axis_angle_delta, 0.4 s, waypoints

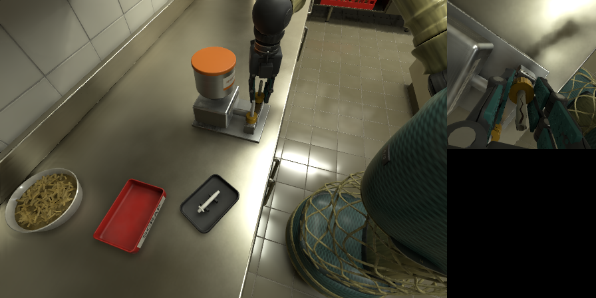R 591 -53 86, 0 0 -100, -93 -36 0, 30. Camera 483 461 536, 24 -51 -83, -92 -39 -2

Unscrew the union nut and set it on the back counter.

position: -0.1 0.0 -0.1; rotation: 0.00 0.00 1.00 49.8; gripper: 2.2
